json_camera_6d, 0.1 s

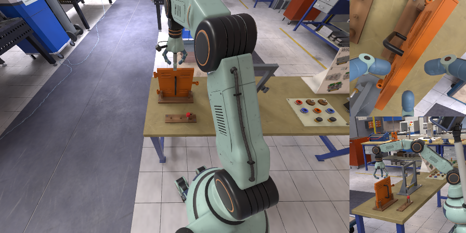R 2 -283 666, -1 58 81, -1 -81 58, 48, tips 0 -32 133, 28 16 132, -27 16 132. Base. Camera 658, 0 -55 -84
{"arm": {"position": [0.002, -0.283, 0.666], "rotation": [-1.000, 0.004, -0.011, -0.010, -0.815, 0.579], "gripper": 0.048, "thumb": [0.000, -0.032, 0.133], "index": [0.028, 0.016, 0.132], "middle": [-0.027, 0.016, 0.132]}, "base": [0.000, 0.000, 0.000]}

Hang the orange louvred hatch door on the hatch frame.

{"arm": {"position": [0.002, -0.282, 0.669], "rotation": [-1.000, 0.004, -0.011, -0.009, -0.815, 0.579], "gripper": 0.042, "thumb": [0.000, -0.026, 0.133], "index": [0.023, 0.013, 0.132], "middle": [-0.022, 0.013, 0.132]}, "base": [0.000, 0.000, 0.000]}
